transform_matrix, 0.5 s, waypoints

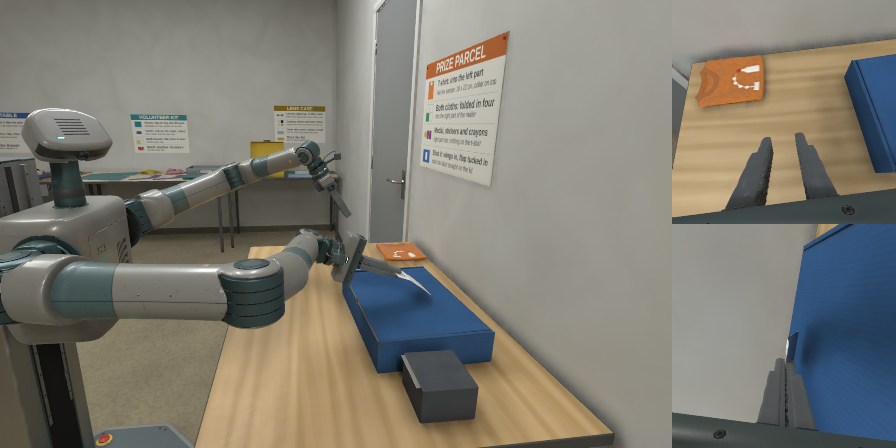R 840 7 915, 93 6 -35, -35 -3 -94, 0. L 765 411 990, 54 3 -84, 5 -100 0, 30. Base. Camera 557 -907 1302, 12 96 -26, 99 -13 1
right matrix: 0.070 -0.348 0.935 0.840 -0.998 -0.029 0.064 0.007 0.005 -0.937 -0.349 0.915; gripper: 0.000
left matrix: 0.837 0.052 0.544 0.765 0.043 -0.999 0.030 0.411 0.545 -0.002 -0.838 0.990; gripper: 0.030
base: 0.000 0.000 0.000

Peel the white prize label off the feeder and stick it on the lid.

right matrix: 0.070 -0.348 0.935 0.837 -0.998 -0.029 0.064 0.006 0.005 -0.937 -0.349 0.890
left matrix: 0.838 0.052 0.543 0.765 0.043 -0.999 0.031 0.411 0.544 -0.003 -0.839 0.990
base: -0.001 0.000 0.000
